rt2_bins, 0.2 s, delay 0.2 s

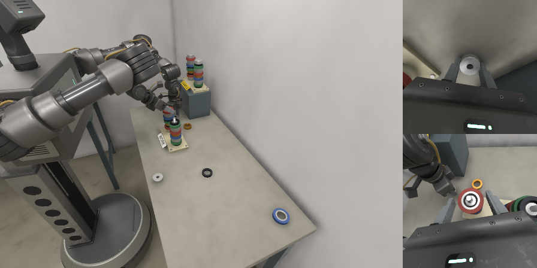R 489 142 160, 62 34 -71, 48 -87 0, 71. L 538 275 15, 0 0 -100, 63 78 0, 42. Base. Camera 457 -729 667, 19 76 -62, 97 -23 1

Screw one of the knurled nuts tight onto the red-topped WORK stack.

0 123 124 130 128 128 128 91 128 128 128 128 128 128 178 128 128 128
